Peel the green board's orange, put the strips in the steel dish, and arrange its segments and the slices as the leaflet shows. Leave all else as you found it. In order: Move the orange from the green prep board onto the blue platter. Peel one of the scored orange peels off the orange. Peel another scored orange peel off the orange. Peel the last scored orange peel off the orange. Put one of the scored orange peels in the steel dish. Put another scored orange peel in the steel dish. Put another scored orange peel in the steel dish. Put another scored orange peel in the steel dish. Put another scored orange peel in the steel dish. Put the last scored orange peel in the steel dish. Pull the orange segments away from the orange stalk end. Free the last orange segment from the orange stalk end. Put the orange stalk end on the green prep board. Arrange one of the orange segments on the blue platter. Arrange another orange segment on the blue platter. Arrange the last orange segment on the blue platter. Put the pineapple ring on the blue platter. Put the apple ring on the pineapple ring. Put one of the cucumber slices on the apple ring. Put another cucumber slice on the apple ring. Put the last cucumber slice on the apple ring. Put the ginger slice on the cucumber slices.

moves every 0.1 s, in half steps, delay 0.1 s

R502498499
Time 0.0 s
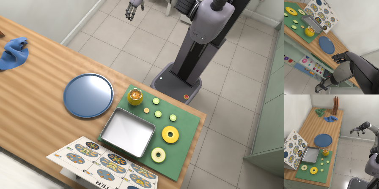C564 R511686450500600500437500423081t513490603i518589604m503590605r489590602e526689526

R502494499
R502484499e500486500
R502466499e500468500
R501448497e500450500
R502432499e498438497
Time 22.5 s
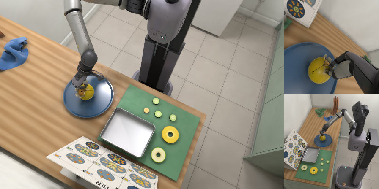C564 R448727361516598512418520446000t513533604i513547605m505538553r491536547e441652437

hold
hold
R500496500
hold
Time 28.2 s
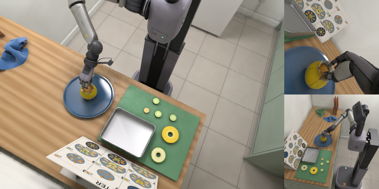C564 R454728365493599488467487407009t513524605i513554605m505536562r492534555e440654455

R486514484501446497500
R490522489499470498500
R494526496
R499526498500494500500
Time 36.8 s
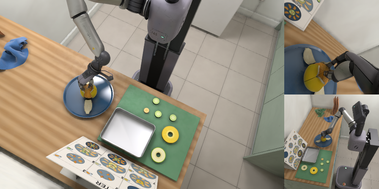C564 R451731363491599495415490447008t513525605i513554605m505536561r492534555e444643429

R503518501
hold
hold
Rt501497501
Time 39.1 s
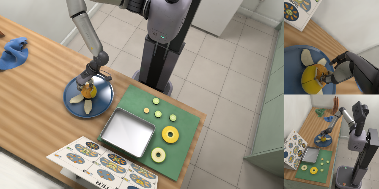C564 R449729362492600495415490448024t514513605i512562605m505536562r492534555e444642430

hold
hold
hold
R505498503504502492500t500502500i500499500
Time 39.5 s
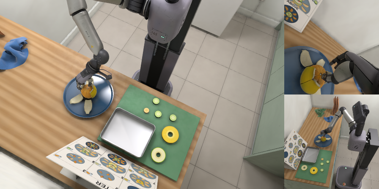C564 R450727362491599495415490448020t513517605i512562605m505536562r492534555e445641431

R508498504510502484500t500505500i500495500
R510498505513502477500t500505500
R510500505515502474500t500505500i500495500
R510510505513502477500t500502499i500499500
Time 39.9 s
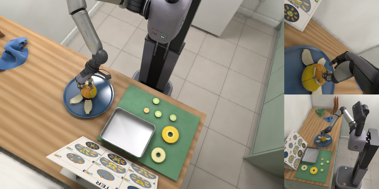C564 R450727363497600498415497448015t513520605i512558605m505536562r492534555e445641432

R508518506511502482500t500506498i501495499m500500499r500500499
R508528504t500501500i500499500m499500500r501500500
R505530503t500505499i501495499m500500499r500500499
R504530501t500507498i501492498m500500497r500500498
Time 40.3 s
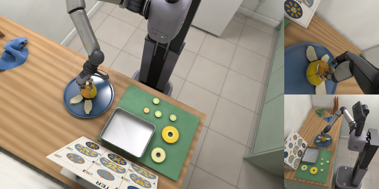C564 R452729364508600505414509449008t513525604i513554605m505536562r492534555e444641432

R502524499t500499500i500500501m500500501r500500501
R502516499t500500501i499500500m500500501r500500501
Rt500495502i499506502
R503512501502500499500i499508502
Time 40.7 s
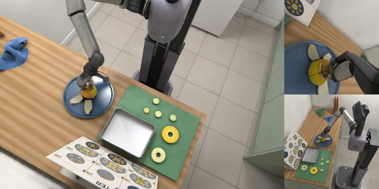C564 R452732364509600505414510449003t513527604i514549604m505536562r492534555e444642431

Ri499509502
Ri499510503
Ri498510503
Rt500496500i498515503
R503512503t500493500i498520502
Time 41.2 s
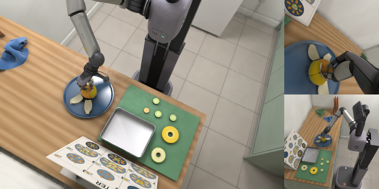C564 R452732364508600505414510449007t513524605i513550604m505536562r492534555e444642430

R503512503i499522502
R506512504t499491500i498523501
R506512504t499490501i498523501
R508514504t500488501i498522501
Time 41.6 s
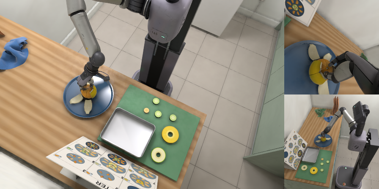C564 R453732364508600504414509449010t513524603i513557604m505536562r492534555e444642431

R506514506t500494500i498518500
Rt501501500i500508500
Rt500503500i501495501
R506502504i501488502
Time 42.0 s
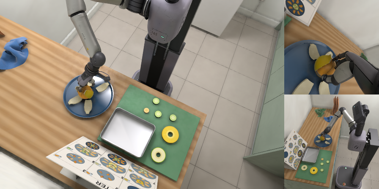C564 R453733364508600504414509449032t513515604i511583604m505536562r492534555e444642430

R506496504i502483502
R505488503i502480501
R503482503i502480500
R503476501i502484499e499494515
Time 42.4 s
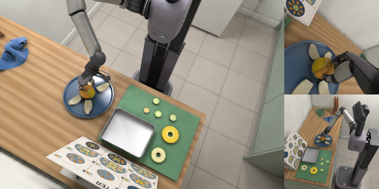C564 R453731365508600505414509449022t512517604i512567606m505536562r492534555e444642431

R502468499i501493499e498492520
R504472501i500501500
R504482501
hold
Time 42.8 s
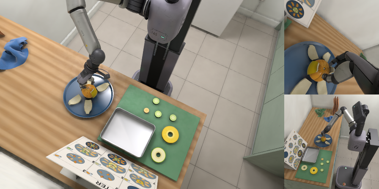C564 R453728365509599505414510449018t512517605i513559605m505536562r492534555e444641433

R502496499
hold
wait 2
R500498500500528506500t500504500i499497500
R500498500500554513500t500505500i499496500
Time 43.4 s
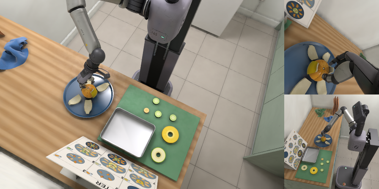C564 R453727365509599506414511449019t512517605i513560605m505536562r492534555e444640434

R499498498501578516500t500505500i500496500
R499500498500586519500t500502500i500499500
R499500498500590519500t501506499i501494499m500500499r500500499e532506418
R498500501500592519500t500501500i500499500m500500501r499500500
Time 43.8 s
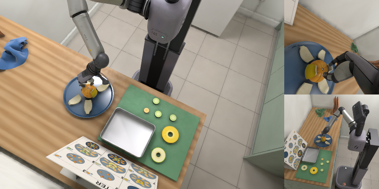C564 R453727365504600504402505480012t513522605i513557605m505536562r492534555e448639425

R498500501501592521500t501505499i501495499m500500499r500500499
R499502498500588519500t499500500i499500500m500500501r500500501
R501510497501574516500t500505499i500495499m500500499r500500499e525526443
R502520499500554513500t499500500i500501500m500500501r500500501e517532456
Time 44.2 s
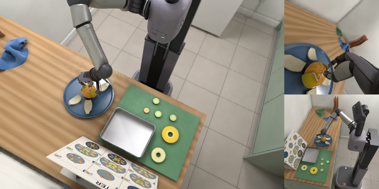C564 R451727365496600504404495528006t513526604i513553605m505536561r492534555e453641413

R502526499501532508500t500498501i500502501
R503530501
R503528501
R503522501500502500500t500499500
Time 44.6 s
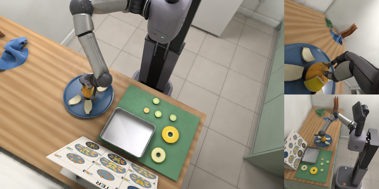C564 R451731364491599505414490550008t512525605i513555605m505536562r492534556e455645407

R503516501
hold
hold
Rt500496501
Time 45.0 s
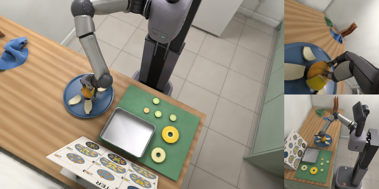C564 R452732364491600505414490551006t513527604i513555606m505536562r492534556e455646406

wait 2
R495514504t500487501i500506500
Rt500486501
R493514504t500485501
R493514504t500485502
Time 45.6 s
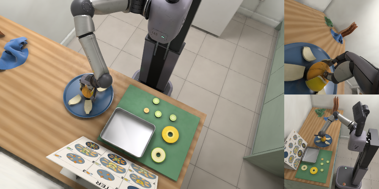C564 R451732365491600504414490551013t513522603i513560606m505536562r492534556e455646406

R494514506t499486502
hold
hold
R499516503
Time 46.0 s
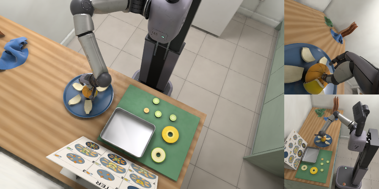C564 R450732365492600504414491551021t513515604i513561606m505536562r492534556e455646407

R499512503
R499506503t499494501
R501498502t499497501
R501488502t499500500
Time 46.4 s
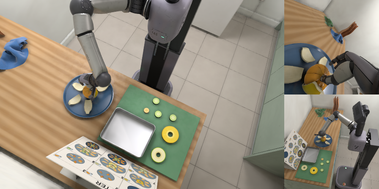C564 R450731365492600504414491551027t513510605i513561606m505536562r492534556e454646408

R501476502t499503500
R502468499t499504500
R503470501t500506500
Rt501506499
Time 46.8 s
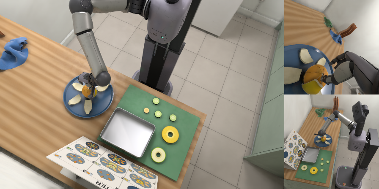C564 R450729365492599505414490550024t512512605i513561606m505536562r492534556e455644408

hold
R502496499
hold
hold
R508498497495500491500t500503500i500495500e488504515
